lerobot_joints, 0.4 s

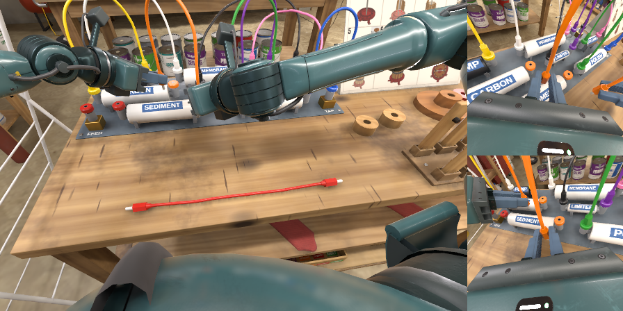R joints 105 45 -107 129 -147 66 90, 509 -101 123, 84 21 -50, 23 -97 -1, 16. L joints 95 29 -97 85 -85 27 1, 614 -25 124, 48 -71 -51, -83 -56 1, 16. Torso joints 215. Base. Head -20 48. Camera 103 -27 382, 63 -23 -74, -34 -94 0
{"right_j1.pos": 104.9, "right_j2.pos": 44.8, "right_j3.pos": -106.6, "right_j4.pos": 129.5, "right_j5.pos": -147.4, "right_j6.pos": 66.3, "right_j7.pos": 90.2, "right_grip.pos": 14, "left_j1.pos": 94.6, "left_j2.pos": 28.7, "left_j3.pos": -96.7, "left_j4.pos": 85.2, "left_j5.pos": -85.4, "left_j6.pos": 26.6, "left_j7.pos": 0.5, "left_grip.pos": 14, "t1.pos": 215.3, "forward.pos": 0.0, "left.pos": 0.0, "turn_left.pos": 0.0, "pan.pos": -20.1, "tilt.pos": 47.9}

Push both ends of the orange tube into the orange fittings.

{"right_j1.pos": 104.3, "right_j2.pos": 45.2, "right_j3.pos": -106.6, "right_j4.pos": 126.4, "right_j5.pos": -147.2, "right_j6.pos": 63.5, "right_j7.pos": 88.2, "right_grip.pos": 0, "left_j1.pos": 93.1, "left_j2.pos": 26.0, "left_j3.pos": -95.0, "left_j4.pos": 80.3, "left_j5.pos": -82.6, "left_j6.pos": 27.7, "left_j7.pos": -3.9, "left_grip.pos": 0, "t1.pos": 215.3, "forward.pos": 0.2, "left.pos": 0.0, "turn_left.pos": 0.0, "pan.pos": -20.0, "tilt.pos": 47.9}
